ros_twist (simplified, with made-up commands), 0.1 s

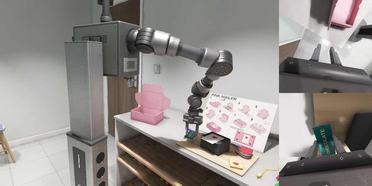R 345 -439 61, 0 0 -100, -1 -100 0, 49. L 571 230 257, 1 -17 -98, -100 -4 -1, 30. Base. Camera -691 -746 542, 80 55 -22, 57 -82 2

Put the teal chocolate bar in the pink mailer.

right_twist: {linear: {x: 0.021, y: 0.044, z: 0.194}, angular: {x: -0.01, y: 0.02, z: -0.17}}
right_gripper: {position: 0.048}
left_twist: {linear: {x: 0.000, y: 0.000, z: 0.000}, angular: {x: 0.00, y: 0.00, z: 0.00}}
left_gripper: {position: 0.030}
cmd_vel: {linear: {x: 0.000, y: 0.000}, angular: {z: 0.00}}
